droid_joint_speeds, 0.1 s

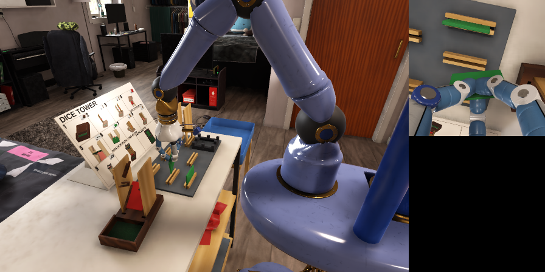R joints -13 28 -14 115 2 36 -73, 483 -14 127, 3 -9 -100, 31 95 -8, 0, tips 0 -7 146, 6 1 144, -9 6 147. Torso joints 589. Base. Camera 146 595 594, 30 -82 -49, -94 -34 0

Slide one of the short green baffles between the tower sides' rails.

[-0.81, -0.38, -0.12, 0.02, -0.82, 0.54, 0.37, 0.93, 0.000, 0.000, 0.000, 0.000, 0.000, 0.000, 0.000, 0.000, 0.000, 0.000, 0.000, 0.000, 0.00]
